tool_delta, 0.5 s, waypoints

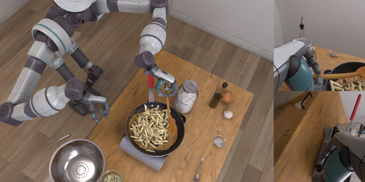R -145 1333 619, 23 75 -62, 77 25 59, 22, tips 22 29 153, 22 87 154, 8 54 93. L 224 1281 734, 11 81 -58, -99 7 -9, 1, tips 25 -41 133, 27 -68 135, 8 -56 78. Camera 1479, 3 86 51, 100 -4 0

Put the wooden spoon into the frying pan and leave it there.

R500500500t500499500i500500500m500500500 L489502522500504500499t502494497i501504498m500500501
